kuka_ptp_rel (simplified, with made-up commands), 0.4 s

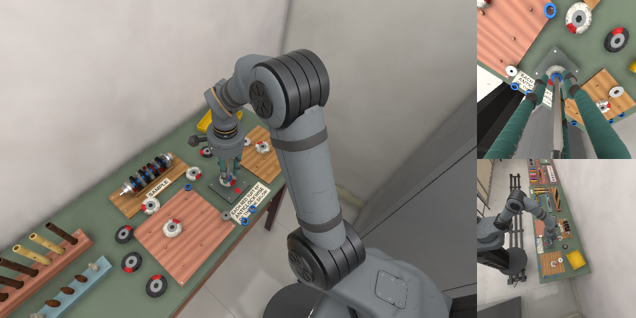R joints -12 30 30 108 -14 50 65, 548 -81 69, -2 -1 -100, 99 -11 -1, 36. Torso joints 761. Base. Camera 252 240 726, 37 -47 -80, -77 -64 2

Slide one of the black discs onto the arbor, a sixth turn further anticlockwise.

PTP_REL {A1 1.86, A2 -2.63, A3 -6.77, A4 -4.77, A5 -3.99, A6 13.81, A7 -3.66}
GRIP(74.2)
